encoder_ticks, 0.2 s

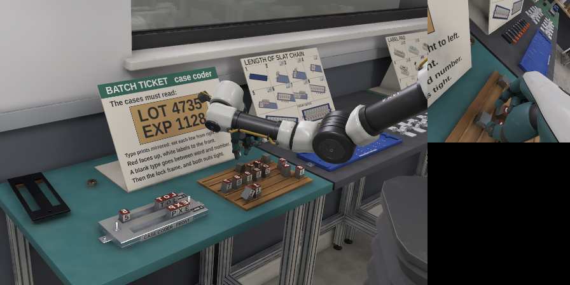R joints 37 25 54 -17 -103 101, 454 -554 70, 0 0 -100, -52 -86 0, 14, tips 15 27 125, 15 67 126, 6 43 74, -10 40 66, -22 39 59. Torso joints 447. Base. Camera 335 744 637, 14 -91 -38, -98 -17 5
2472,2331,2664,1856,878,3201,14,15,27,125,15,67,126,6,43,74,-10,40,66,-22,39,59,447,0,0,2048

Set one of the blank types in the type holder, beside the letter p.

2469,2325,2643,1854,901,3207,14,15,27,125,15,67,125,6,44,74,-10,40,66,-21,39,59,447,0,0,2048
